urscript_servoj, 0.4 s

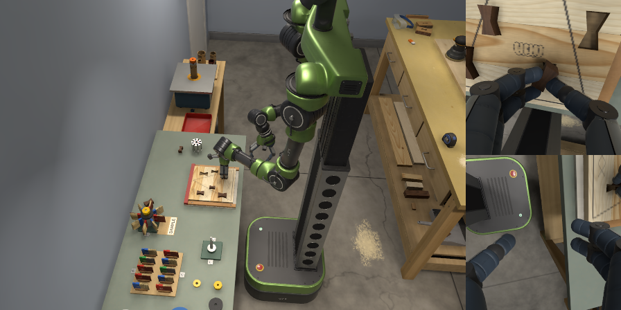R joints -29 -34 124 24 -110 30, 199 -96 143, 19 19 -96, 98 -3 19, 62, tips 0 -41 146, 12 38 146, -12 38 146. L joints -39 0 85 25 -67 122, 372 -44 63, 0 17 -99, -1 -99 -17, 3, tips 0 11 145, 12 -9 146, -12 -9 147. Torso joints 817. Base. Camera 252 1235 1575, 4 -68 -73, -100 -7 1
servoj([-0.5086, -0.5906, 2.1708, 0.4178, -1.9268, 0.5252]) # right
rq_move(130) # right
set_thumb([0.000, -0.041, 0.146]) # right
set_index([0.012, 0.038, 0.146]) # right
set_middle([-0.012, 0.038, 0.146]) # right
servoj([-0.6730, -0.0051, 1.4866, 0.4442, -1.1763, 2.1272]) # left
rq_move(249) # left
set_thumb([0.000, 0.011, 0.145]) # left
set_index([0.012, -0.009, 0.146]) # left
set_middle([-0.012, -0.009, 0.147]) # left
set_torso([0.817])
set_base([0.000, 0.000, 0.0000])

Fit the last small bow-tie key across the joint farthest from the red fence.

rq_move(129) # right
set_thumb([0.000, -0.040, 0.145]) # right
set_middle([-0.012, 0.039, 0.146]) # right
servoj([-0.6985, -0.0816, 1.5596, 0.3295, -0.9433, 2.5145]) # left
rq_move(252) # left
set_thumb([0.000, 0.010, 0.144]) # left
set_index([0.012, -0.008, 0.146]) # left
set_middle([-0.012, -0.010, 0.147]) # left
set_base([0.000, 0.000, 0.0001])
